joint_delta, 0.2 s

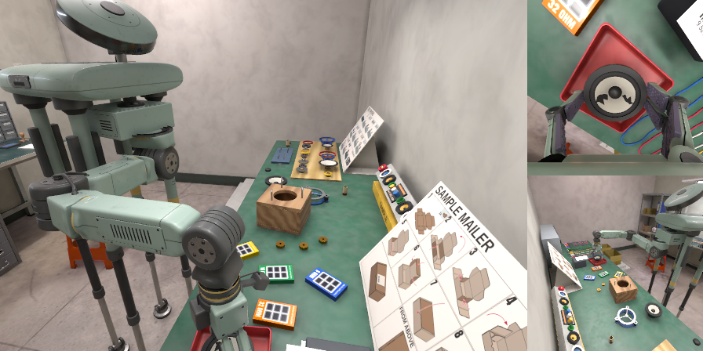R joints 73 98 -88 83 -83 93 -51, 723 -302 58, 0 0 -100, 88 -47 0, 94. Torso joints 610. Base. Camera 947 -542 533, -47 79 -40, 87 50 -2

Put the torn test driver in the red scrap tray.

R500499500500500499500517
